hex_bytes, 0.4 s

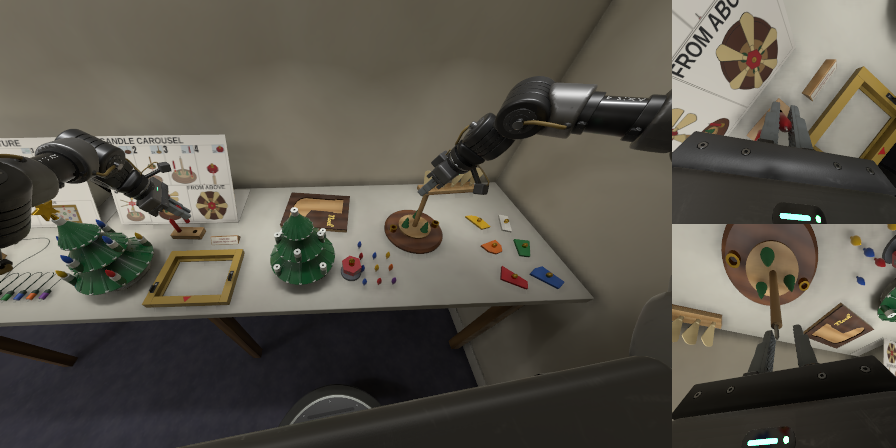R 264 413 519, -28 91 32, -75 0 -66, 26. L -480 503 508, 38 91 19, 46 0 -89, 13. Base. Camera 607, 0 74 68, 100 0 0

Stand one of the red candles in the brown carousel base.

8048038057FC807801FF1800800800800800800FFF800800800
